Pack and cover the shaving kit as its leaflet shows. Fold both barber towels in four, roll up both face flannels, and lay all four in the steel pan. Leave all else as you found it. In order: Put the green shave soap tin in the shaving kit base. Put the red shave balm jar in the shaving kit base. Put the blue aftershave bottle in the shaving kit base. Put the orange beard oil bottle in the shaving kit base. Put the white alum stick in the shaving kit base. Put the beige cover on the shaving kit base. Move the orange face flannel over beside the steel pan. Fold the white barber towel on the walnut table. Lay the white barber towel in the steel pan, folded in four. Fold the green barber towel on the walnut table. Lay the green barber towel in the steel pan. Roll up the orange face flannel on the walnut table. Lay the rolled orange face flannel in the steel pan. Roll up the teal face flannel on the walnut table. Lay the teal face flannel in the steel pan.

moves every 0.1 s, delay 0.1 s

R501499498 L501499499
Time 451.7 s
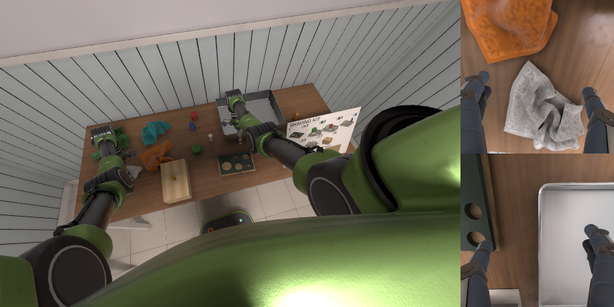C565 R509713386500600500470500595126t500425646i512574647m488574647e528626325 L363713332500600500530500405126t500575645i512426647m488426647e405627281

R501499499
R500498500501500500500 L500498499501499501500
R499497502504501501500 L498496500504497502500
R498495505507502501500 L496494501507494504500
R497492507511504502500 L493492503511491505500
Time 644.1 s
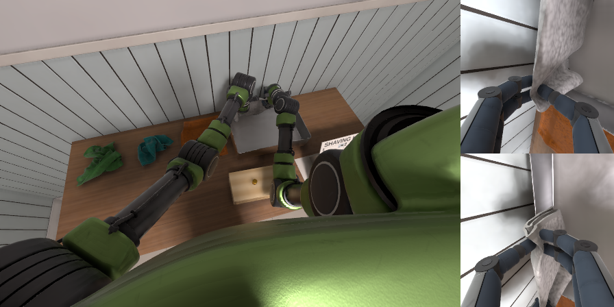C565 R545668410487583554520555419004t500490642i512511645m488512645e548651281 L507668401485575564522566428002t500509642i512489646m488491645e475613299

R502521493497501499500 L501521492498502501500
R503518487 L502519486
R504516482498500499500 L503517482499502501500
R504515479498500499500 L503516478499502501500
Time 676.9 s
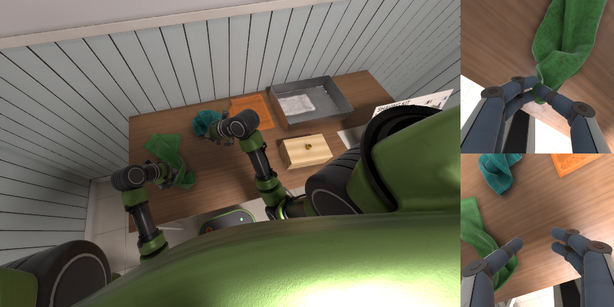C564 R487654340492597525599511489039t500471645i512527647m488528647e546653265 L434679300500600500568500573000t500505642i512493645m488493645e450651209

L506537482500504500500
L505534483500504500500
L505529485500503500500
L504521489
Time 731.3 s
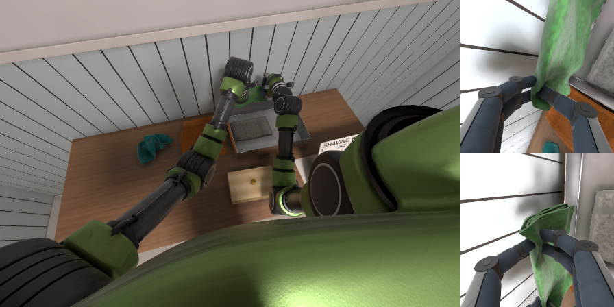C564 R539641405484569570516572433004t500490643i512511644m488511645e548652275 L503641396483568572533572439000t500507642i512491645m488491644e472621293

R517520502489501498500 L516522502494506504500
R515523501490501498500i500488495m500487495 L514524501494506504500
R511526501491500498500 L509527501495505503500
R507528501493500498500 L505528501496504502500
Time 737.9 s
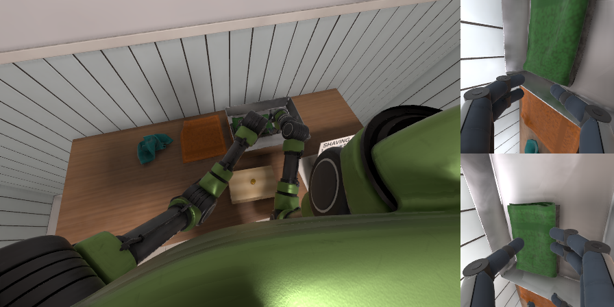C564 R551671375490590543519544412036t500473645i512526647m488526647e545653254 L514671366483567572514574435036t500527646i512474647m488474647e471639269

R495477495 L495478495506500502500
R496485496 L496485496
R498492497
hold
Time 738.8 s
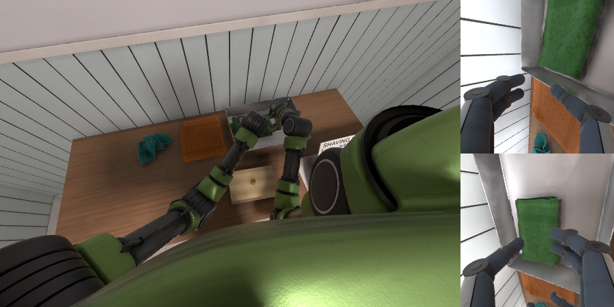C564 R549664374490590543520544412036t500473645i512526647m488526647e546653255 L513664365482562576512578439036t500527646i512474647m488474647e470640267

R505498501502496492500 L504498502501509501500
R507498502503495488500 L505498503501512502500
R509497504503493485500 L506499503501515503500
R510496505504492482500 L507499503500516503500
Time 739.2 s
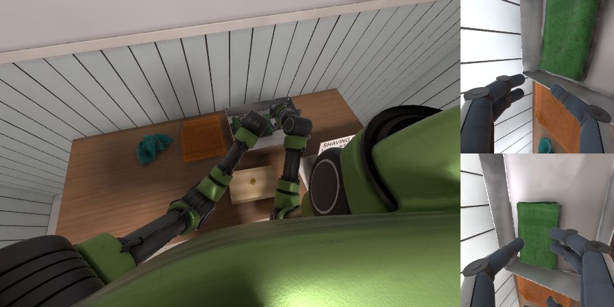C564 R551664374496590544526544414036t500473645i512526647m488526647e546653255 L514664366487561578506579439036t500527646i512474647m488474647e470640267

R511494506504491481500 L507498504500517503500
R511493507505490480500 L506498504501517503500
R510492508505490479500 L505497504501517503500
R509491509505490479500 L504498504502517503500
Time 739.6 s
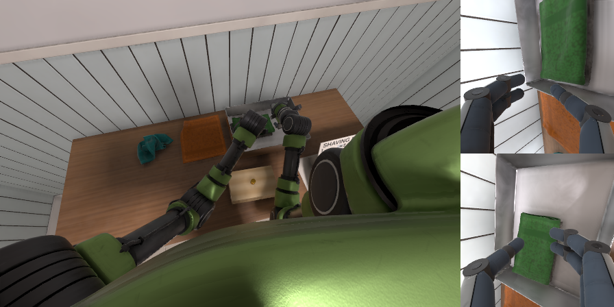C564 R555662377511587549545539420036t500473645i512526647m488526647e546653256 L517663368501561579491579439036t500527646i512474647m488474647e469641267

R508490509505490479500 L503497504502516503500
R508489510505489479500 L502497504502516503500
R507489510505489478500 L501497504502516503500
R506487511505489478500 L500497504502516503500
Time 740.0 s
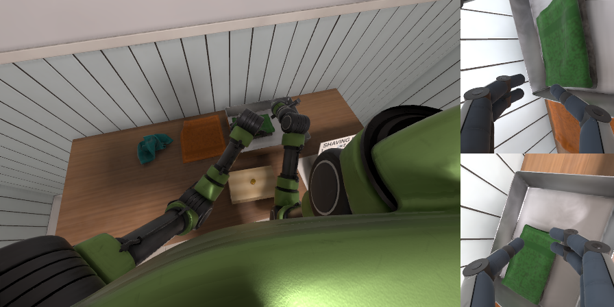C564 R558660380523581554559533426036t500473645i512526647m488526647e546653257 L518663369512560579479580443036t500527646i512474647m488474647e468641267

R505486512505489478500 L500497504503516503500
R503485513505489478500 L499496504503516503500
R501484513505489478500 L498496504503515503500
R500484513506489478500 L496496504503515504500
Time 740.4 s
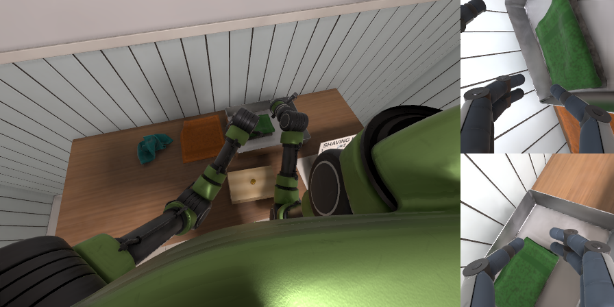C564 R561655385535570562576518437036t500473645i512526647m488526647e547653260 L519662371525558577466580451036t500527646i512474647m488474647e466642267

R499483513506489479500 L496496504504515504500
R497483513506489479500 L495496504504515504500
R496481514505488478500 L494495503504515504500
R494481514505488478500 L492495503504514504500
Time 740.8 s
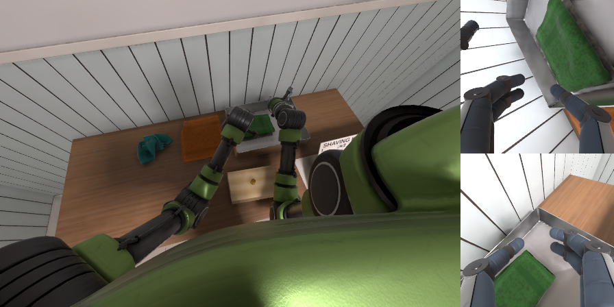C564 R561650389542557571585503447036t500473645i512526647m488526647e547653262 L518661373535557575455580460036t500527646i512474647m488474647e464642267

R493480514505488478500 L492496503504514504500
R491481514505488478500 L490497503505514505500
R489480513506488478500 L490497503505514505500
R487480513506488478500 L489496502505514505500
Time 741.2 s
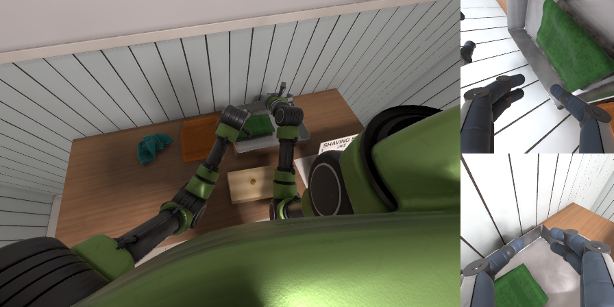C564 R559644395544542579590484459036t500473645i512526647m488526647e547653265 L516660374544555571446579472036t500527646i512474647m488474647e462643267

R486480513506488478500 L488496502505514506500
R484480513506488478500 L487496501505513506500
R483481512505488478500i500501500 L486497501505513506500
R481481512505488478500 L485498501505513506500
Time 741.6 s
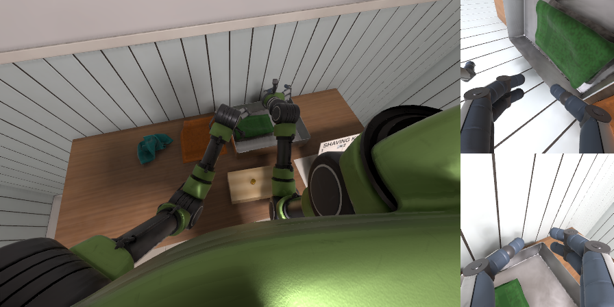C564 R555638399542529586589467468036t500473645i512526647m488526647e547653267 L513659375550555567439577483036t500527646i512474647m488474647e460643267

R480481511506488478500 L485498501505513507500
R478481511506488477500 L484499500505513507500
R477482510506488477500 L483499499505513508500
R476483509505487478500 L482499499505512508500
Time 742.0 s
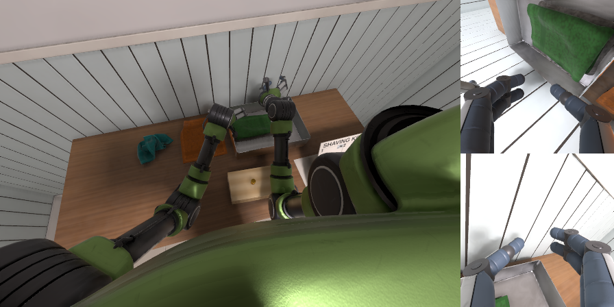C564 R548632403535512593580445477036t500473645i512526647m488526647e547653270 L508659376556555562431572498036t500527646i512474647m488474647e457644266

R474484508505487478500 L481499499505512508500
R473485507505487478500 L481500499505512508500
R472486506506487478500 L480501498504512508500
R471487506506487478500 L479502497504512509500
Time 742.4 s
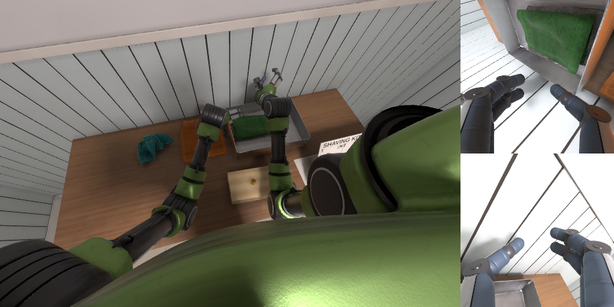C564 R541627406525501597570430483036t500473645i512526647m488526647e546653272 L503659375559557558426567509036t500527646i512474647m488474647e455645265

R471488505506487478500 L479502497504512509500
R470489504505487478500 L478502496504512509500
R469491503505487478500 L478502496504512510500
R468493502505487478500 L477503496504511510500
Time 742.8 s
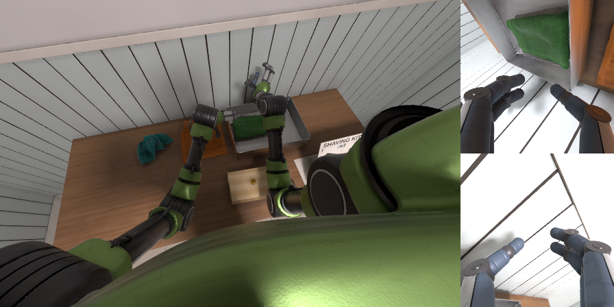C564 R532623409510491599553416487036t500473645i512526647m488526647e546652275 L497660375560560552422559522036t500527646i512474647m488474647e453646264

R468494501505487478500 L476504495504511510500
R467496499505487478500 L476504495504511510500
R468497498505487478500 L475505494503511511500
R467499497505487478500 L476505494503511511500
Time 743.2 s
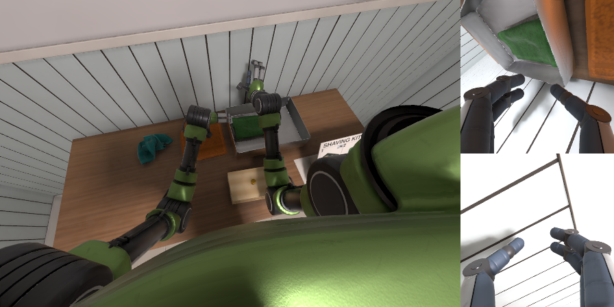C564 R522621410493486599533406489036t500473645i512526647m488526647e545652277 L490661374560565547420549534036t500527646i512474647m488474647e450647263

R467500497505487478500 L475506493503511511500
R468502496505486478500 L475506493503511511500
R470503495504487479500 L476506493502510511500
R478503495503490484500 L482504494501507509500
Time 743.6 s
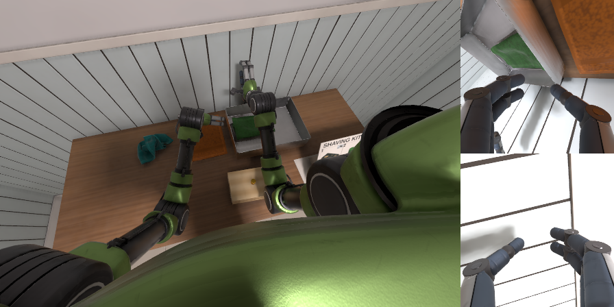C564 R511621409476484596512402487036t500473645i512526647m488526647e544652278 L482663372557570542420538546036t500527646i512474647m488474647e448648261

L489502496501504505500
hold
hold
hold
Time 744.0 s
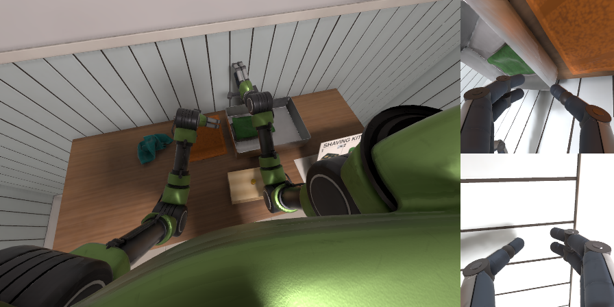C564 R506622408465486593499401485036t500473645i512526647m488526647e543652279 L478664371555574540420532551036t500527646i512474647m488474647e447648260

hold
R491501497501496494500 L492502497500503504500
R481504495503492487500 L484504494501506507500
R474507493504488481500 L478506492501509510500
R472510491504487479500 L475508491501510512500
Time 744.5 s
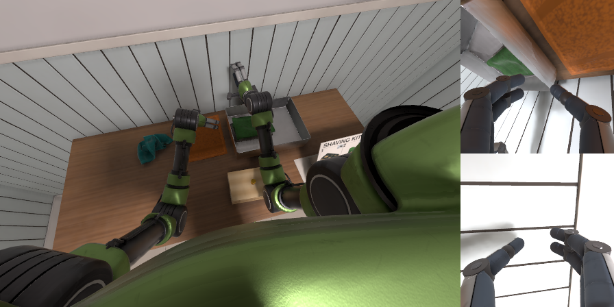C564 R503623408462487591495401484036t500473645i512526647m488526647e543652279 L476665370553575538420529553036t500527646i512474647m488474647e447648259

R472512490504486478500 L474508490500511512500
R473514489504486478500 L474509490500511513500
R474515488504486478500 L474508490500511513500
R476516487504486479500 L475508489500510513500
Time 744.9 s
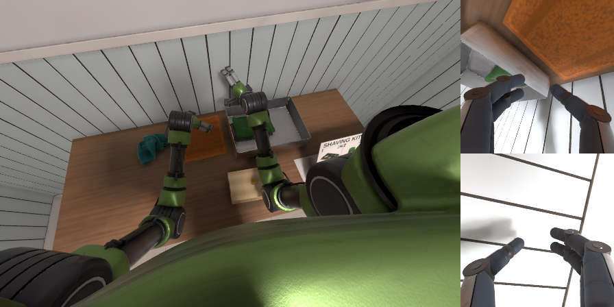C564 R494627405446494584475406477036t500473645i512526647m488526647e542652280 L468668368547582533424519562036t500527646i512474647m488474647e445649258

R477517486503486479500 L474508489499510513500
R478518486503486479500 L475509488499510513500
R479520485503485478500 L475509488499511513500
R480521485503485478500 L475509488498511513500
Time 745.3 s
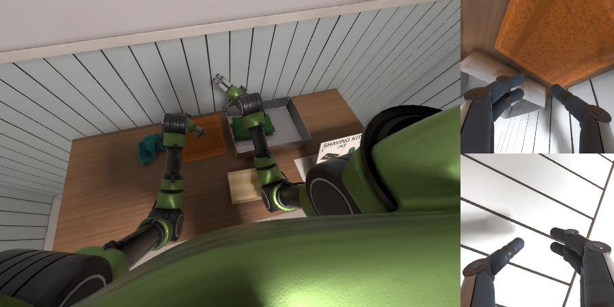C564 R486633401433506574456416468036t500473645i512526647m488526647e541651280 L459671364538589527430508571036t500527646i512474647m488474647e444650255

R482522484503485479500 L476508488498511513500
R484522484503485479500 L477508488498511513500
R486523483503485479500 L478508488497511513500
R487523482503485479500 L478508488497511513500
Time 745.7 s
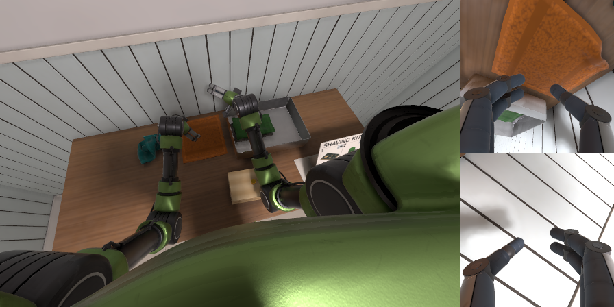C564 R481640396426519564446427459036t500473645i512526647m488526647e541651280 L452674361529593522438501578036t500527646i512474647m488474647e443650253

R489524481502485479500 L479507488496511513500
R490525481502484479500 L480507487496512513500
R491525481502484479500 L481506488496512513500
R493525481502484480500m500501500 L482507488496512512500i500499500
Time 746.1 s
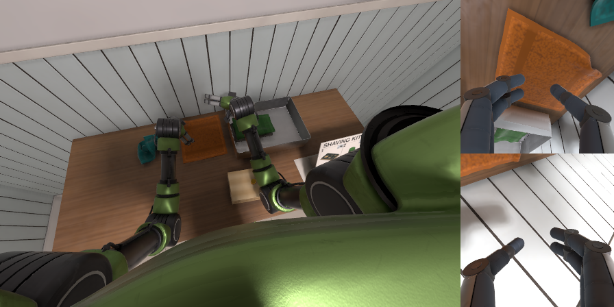C564 R476649390422537550438444446036t500473645i512526647m488526647e540652279 L444677357516598514450496586036t500527646i512474647m488474647e442651251

R495525480502484480500 L484506489496512512500
R496525480502484480500 L485506489495512511500
R497525479502483480500 L488505490496510510500
R498524479502483480500 L490505491496508508500
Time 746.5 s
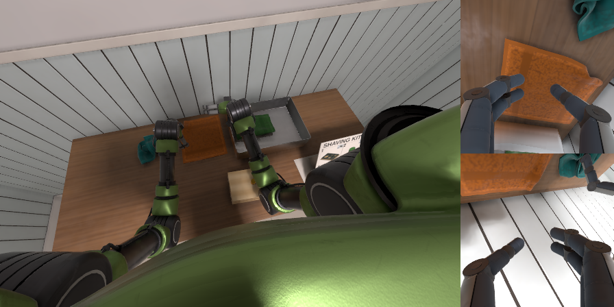C564 R475656385424551539437457435037t500473645i512526647m488527647e540652278 L439679354507599509461494592037t500527646i512474647m488474647e442651250

R499524479502483480500 L494505492
R500523479502483480500 L496505493498503503500
R502523480502482480500 L499505493
R503522480502482481500 L500504493
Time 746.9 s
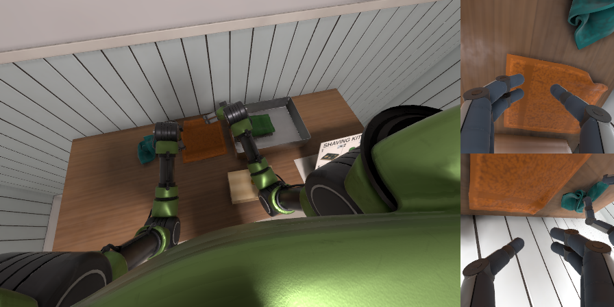C564 R474665377432568526444473422037t500473645i512526647m488527647e540652277 L436681351500600505468495595037t500527646i512473647m488474647e442651249

R504521480501482481500 L502504494499500500500
R504520480501482481500 L502504494
R505519480502482481500 L503504494498501500500
R505518480502481481500 L504504494
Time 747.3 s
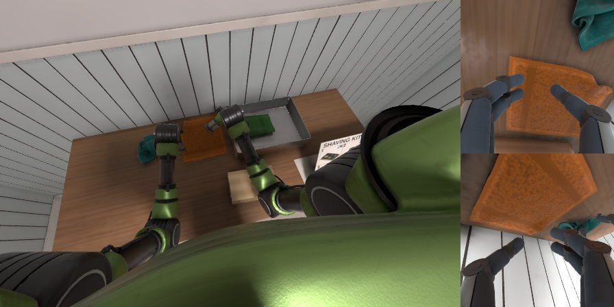C564 R475672372442580516454484413037t500473645i512526647m488527647e540652276 L437682350500600504468496595037t500527646i512473647m488474647e442651248

R506517480502481482500 L505504494
R506516481502481482500 L505504494499501500500
R507515482502481482500 L506504495499501500500
R507514483502480482500 L506503495499502500500
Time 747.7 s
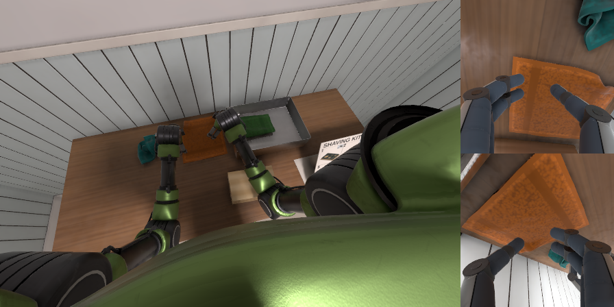C564 R478678365459591506473494404037t500473645i512526647m488527647e540652275 L438684348500600503469497595037t500527646i512473647m488474647e442652246

R508512485502480482500 L507503495499502500500
R508511486502480483500 L508503495499502500500
R508510486502481483500 L509503496499502500500
R508508487502481484500 L509503496499502500500
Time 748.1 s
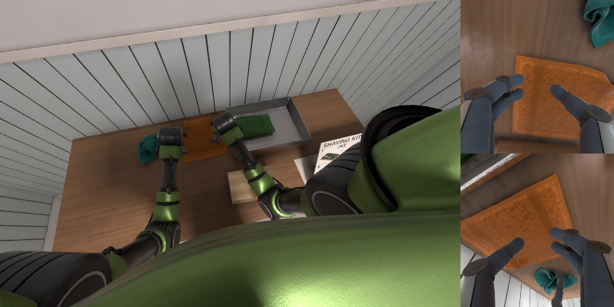C564 R480683360476597501494499400037t500473645i512526647m488527647e540652274 L440685347500600501471499596037t500527646i512473647m488474647e443652245

R507507488502482485500 L509503496499502500500
R505506490502483487500 L508502496500502500500
R503505491501486489500 L508502496500502500500
R501504491501489491500 L508502496500502500500
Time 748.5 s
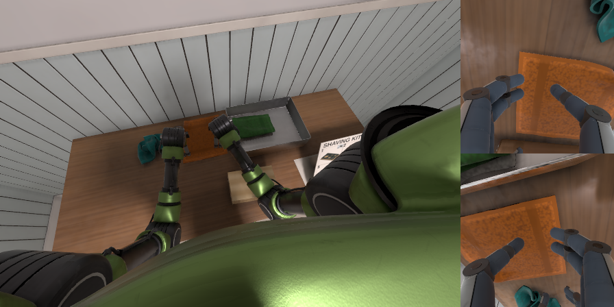C564 R483685357491600500511501401037t500473645i512526647m488527647e540652273 L443686346500600501473499596037t500527646i512473647m488474647e443652245

R499503491501492494500 L508501497499502500500
R498502492500495496500 L507501497
R497502493500497498500 L506501497500502500500
R497501494500498499500 L505501498
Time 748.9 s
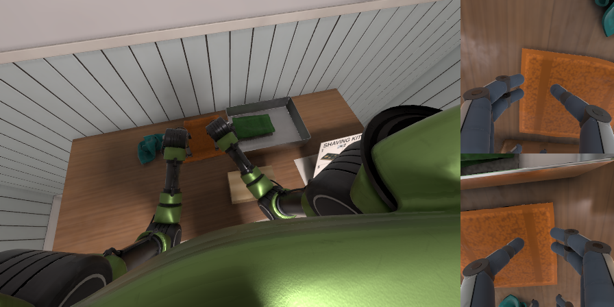C564 R483686355499600500522500402037t500473645i512526647m488527647e540652272 L445686345500600500475500597037t500527646i512473647m488474647e443652244

R497501495500498499500 L504500498500501500500
hold
R499500497 L502499499
hold
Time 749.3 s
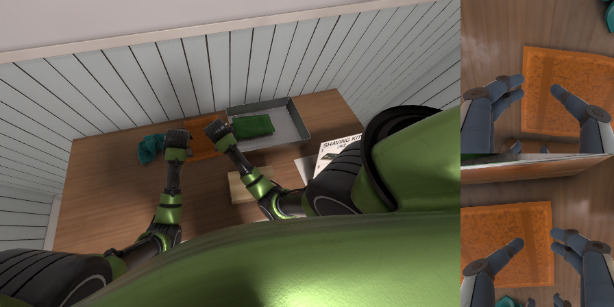C564 R482687353500600500524500403037t500473645i512526647m488527647e540653272 L446687345500600500476500597037t500527646i512473647m488474647e443652244

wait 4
L501500499
hold
hold
R501501499 L501501499
R501503499t500499500i500501500 L501503499t500501500i500499500m500499500
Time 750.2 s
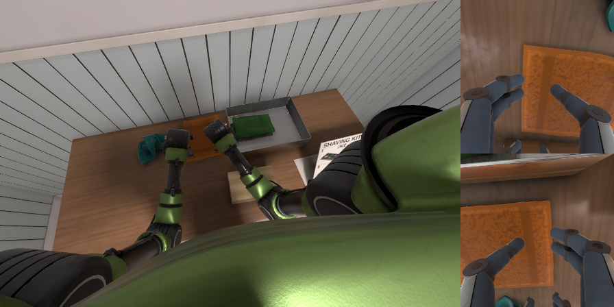C564 R482687353500600500524500403037t500473645i512526647m488527647e540652272 L447687345500600500476500597037t500527646i512473647m488474647e443652244

R501508499 L501508499
R500513499m500501500 L500513499
R500519499t500499500 L500519499t500501500m500499500
R500523499t500499500i500501500 L500523499i500499500m500499500
